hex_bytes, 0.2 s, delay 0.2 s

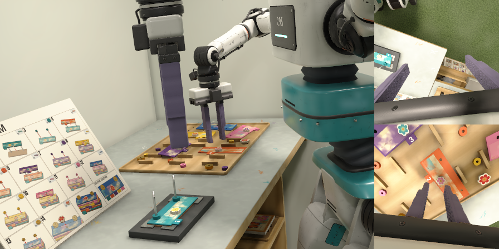R 45 405 1469, 2 100 0, 92 -2 40, 34. L -37 172 705, 0 100 0, 8 0 -100, 128. Base. Camera 462, -3 23 97, 99 11 0

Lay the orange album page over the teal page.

800800800800800800BBC800800800800800800000800800800
